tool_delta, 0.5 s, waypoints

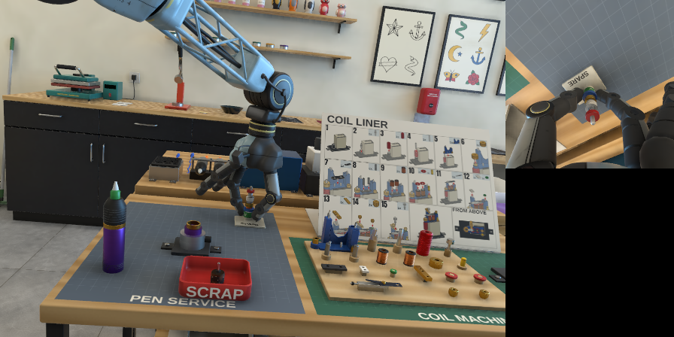R 24 301 888, -5 100 4, -84 -6 53, 19, tips 0 -22 176, 30 125 157, 0 19 179, -30 123 159. Base. Camera 334, 2 22 97, 99 -11 0

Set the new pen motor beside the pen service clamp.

R500500492500500500481t500526488i500487511m500461479r500488510 B500500500
